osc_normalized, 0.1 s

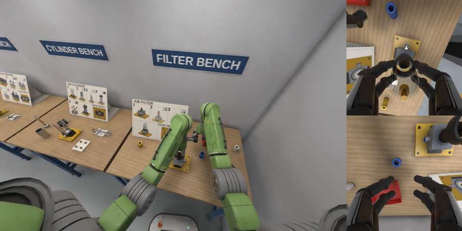R 544 -146 147, 0 0 -100, 17 98 0, 41, tips 18 -29 147, 18 29 147, -18 29 147, -18 -29 147. L 451 -8 154, 0 0 -100, -100 -1 0, 33, tips 19 25 146, 18 -24 146, -18 -25 146, -18 23 146. Base. Camera 116 5 787, 70 5 -71, 7 -100 0

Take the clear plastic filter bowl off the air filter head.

[0.000, 0.000, 0.000, 0.000, 0.000, 0.000, 0.34, 0.000, 0.000, 0.000, 0.000, 0.000, 0.000, 0.000, 0.000, 0.000, 0.000, 0.000, 0.000, -0.028, 0.024, 0.034, 0.000, 0.000, 0.000, 0.72, -0.006, -0.012, 0.000, 0.000, 0.013, -0.006, 0.000, 0.019, -0.006, 0.000, -0.012, -0.006, 0.000, 0.000, 0.000]
